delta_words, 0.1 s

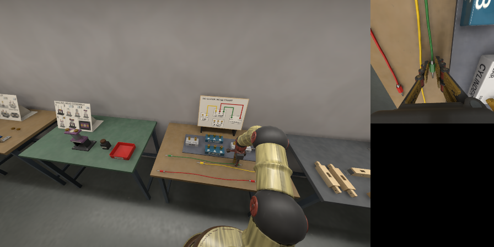R 424 937 548, 12 99 -1, 15 -1 99, 17. Base. Camera 961, 0 67 75, 100 0 0

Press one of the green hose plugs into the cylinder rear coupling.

R up 17 away 1 tipnear 1 cw 1 tipleft 2 close 17 B500500500
